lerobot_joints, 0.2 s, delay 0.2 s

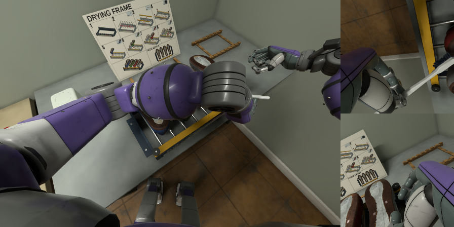R joints 52 53 -21 79 107 -62 7, 544 -262 192, -13 81 -57, 99 12 -5, 13, tips 17 27 107, 17 67 108, 6 44 74, -10 40 66. L joints 72 5 -72 121 35 -83 -107, 369 -199 222, 73 -63 -27, 49 20 85, 0, tips 16 -37 124, 20 -52 125, 5 -51 125, -12 -50 120. Torso joints 468. Base. Head 6 63. Camera 132 6 535, 45 5 -89, 10 -100 0
{"right_j1.pos": 52.3, "right_j2.pos": 52.6, "right_j3.pos": -21.4, "right_j4.pos": 78.7, "right_j5.pos": 107.1, "right_j6.pos": -61.6, "right_j7.pos": 7.1, "right_grip.pos": 13, "right_thumb_x.pos": 17.1, "right_thumb_y.pos": 27.4, "right_thumb_z.pos": 106.6, "right_index_x.pos": 17.4, "right_index_y.pos": 66.6, "right_index_z.pos": 107.9, "right_middle_x.pos": 6.4, "right_middle_y.pos": 43.8, "right_middle_z.pos": 74.3, "right_ring_x.pos": -10.0, "right_ring_y.pos": 40.3, "right_ring_z.pos": 66.1, "left_j1.pos": 72.4, "left_j2.pos": 4.9, "left_j3.pos": -72.5, "left_j4.pos": 121.1, "left_j5.pos": 34.9, "left_j6.pos": -82.6, "left_j7.pos": -106.7, "left_grip.pos": 0, "left_thumb_x.pos": 15.7, "left_thumb_y.pos": -37.2, "left_thumb_z.pos": 123.9, "left_index_x.pos": 20.4, "left_index_y.pos": -52.0, "left_index_z.pos": 125.0, "left_middle_x.pos": 4.9, "left_middle_y.pos": -51.4, "left_middle_z.pos": 124.5, "left_ring_x.pos": -12.3, "left_ring_y.pos": -49.8, "left_ring_z.pos": 120.5, "t1.pos": 467.7, "forward.pos": 0.0, "left.pos": 0.0, "turn_left.pos": 0.0, "pan.pos": 5.7, "tilt.pos": 63.0}

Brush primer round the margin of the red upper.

{"right_j1.pos": 52.3, "right_j2.pos": 52.6, "right_j3.pos": -21.4, "right_j4.pos": 78.7, "right_j5.pos": 107.1, "right_j6.pos": -61.6, "right_j7.pos": 7.1, "right_grip.pos": 13, "right_thumb_x.pos": 17.1, "right_thumb_y.pos": 27.5, "right_thumb_z.pos": 106.6, "right_index_x.pos": 17.4, "right_index_y.pos": 66.6, "right_index_z.pos": 107.9, "right_middle_x.pos": 6.4, "right_middle_y.pos": 43.8, "right_middle_z.pos": 74.4, "right_ring_x.pos": -10.0, "right_ring_y.pos": 40.3, "right_ring_z.pos": 66.2, "left_j1.pos": 73.9, "left_j2.pos": 11.9, "left_j3.pos": -68.3, "left_j4.pos": 120.9, "left_j5.pos": 41.2, "left_j6.pos": -78.7, "left_j7.pos": -112.1, "left_grip.pos": 0, "left_thumb_x.pos": 19.3, "left_thumb_y.pos": -73.2, "left_thumb_z.pos": 104.9, "left_index_x.pos": 19.3, "left_index_y.pos": -29.5, "left_index_z.pos": 112.8, "left_middle_x.pos": 4.3, "left_middle_y.pos": -44.7, "left_middle_z.pos": 121.4, "left_ring_x.pos": -11.7, "left_ring_y.pos": -46.0, "left_ring_z.pos": 118.6, "t1.pos": 467.7, "forward.pos": 0.0, "left.pos": -0.1, "turn_left.pos": 0.0, "pan.pos": 5.7, "tilt.pos": 62.9}
